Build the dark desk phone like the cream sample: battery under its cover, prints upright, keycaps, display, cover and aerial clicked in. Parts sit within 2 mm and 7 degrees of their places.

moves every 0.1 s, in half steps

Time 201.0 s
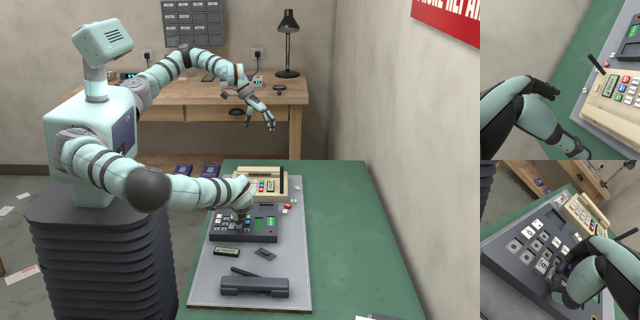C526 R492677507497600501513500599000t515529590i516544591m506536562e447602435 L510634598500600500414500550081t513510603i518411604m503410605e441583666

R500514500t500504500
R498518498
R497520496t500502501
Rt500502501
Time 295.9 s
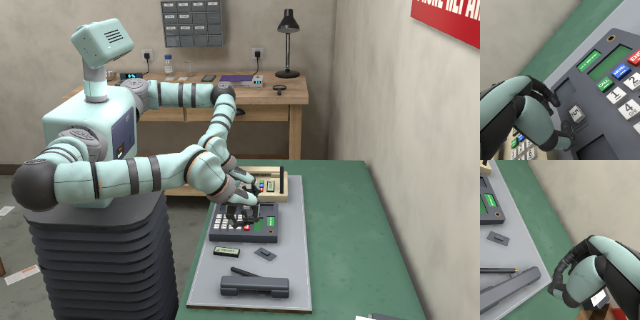C526 R497635445500600500594500534000t515533590i516542591m506537557e405586414 L496671536500600501400500503015t514480591i514441592m505464562e478608610

L502490500498546500500t500499499i500502499m500500501e495502538
L502496502498562500500t501493498i501507498m500500499
L502498502500572500500t500501501i500499501m500500501
L502498500500576500500t500498500i500503500m500500499
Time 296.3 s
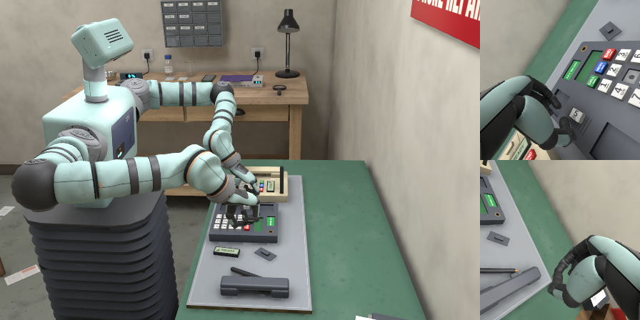C526 R497635445500600500594500534000t515533590i516542591m506537557e405586414 L497670536500600500408500539008t514475589i515446590m505464562e476608620

L504496499498578500500t500503501i500497501m500500501
L502496500498578500500
L502498500498578500500
L504498499498576500500
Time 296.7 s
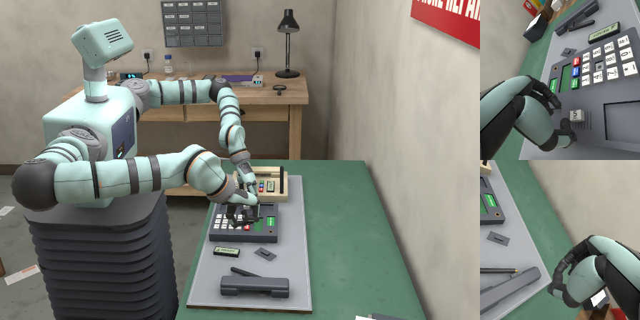C526 R497635445500600500594500534000t515533590i516542591m506537557e405586414 L498670536500600501452500588011t514477590i515444591m505464562e475607626

L504496499498568500500
L504498499500558500500
L502502500500544500500
L498506500498530500500
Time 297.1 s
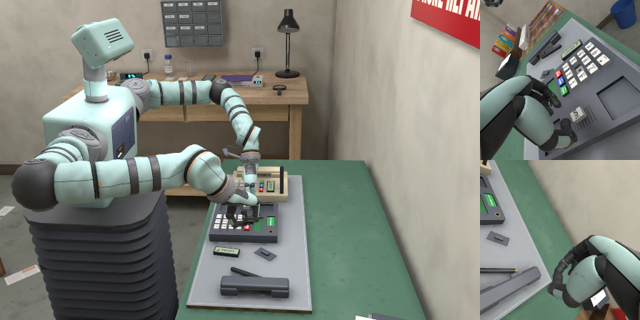C526 R497635445500600500594500534000t515533590i516542591m506537557e405586414 L499670535500600500490500600011t514478590i515444591m505464562e475609625

L498502502498516498500
hold
L496498503
hold
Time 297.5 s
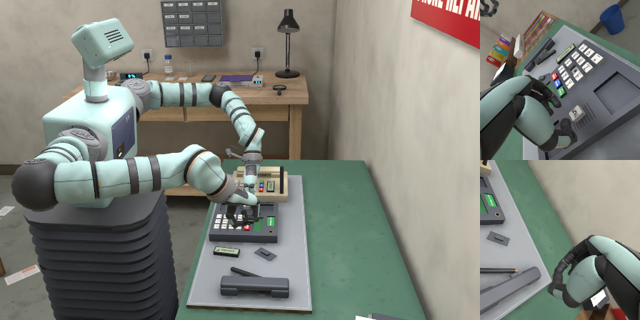C526 R497635445500600500594500534000t515533590i516542591m506537557e405586414 L499671535500600499500501600011t514478590i515444591m505464562e475611625

hold
L492504499502500500500
L487510496
L487512496
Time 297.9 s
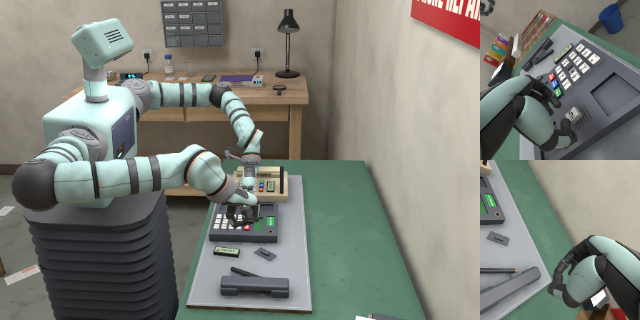C526 R497635445500600500594500534000t515533590i516542591m506537557e405586414 L498673534500600500500500600011t514478590i515444591m505464562e475611624

L489514498
L492512501
L496510503
L498506502
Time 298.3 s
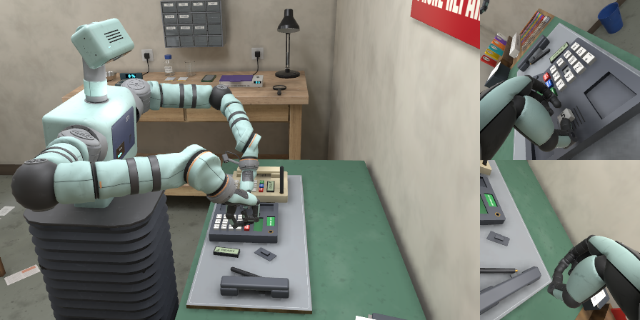C526 R497635445500600500594500534000t515533590i516542591m506537557e405586414 L497676534500600500500500600011t514478590i515444591m505464562e475613624

hold
hold
hold
Lt500495500i500504500
hold
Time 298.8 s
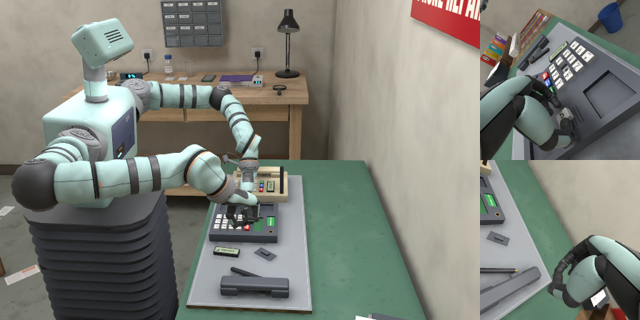C526 R497635445500600500594500534000t515533590i516542591m506537557e405586414 L497676534500600500500500600009t514476590i515445591m505464562e475613624

Li500504500
Li500505500
hold
Lt500499500i500505500
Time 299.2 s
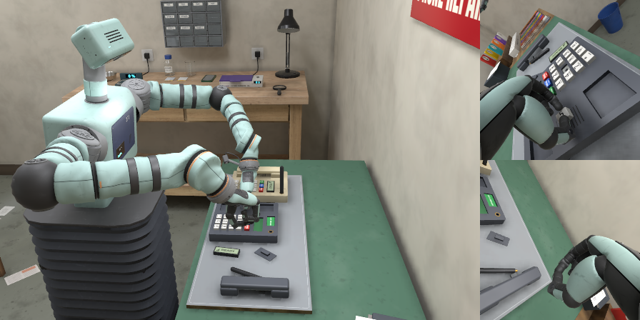C526 R497635445500600500594500534000t515533590i516542591m506537557e405586414 L497676534500600500500500600004t514473591i515449592m505464562e475613624

Lt500502500i500501500
Lt501499498i501502498m500500498
Lt501496497i501504497m500500497
Lt501493497i501506497
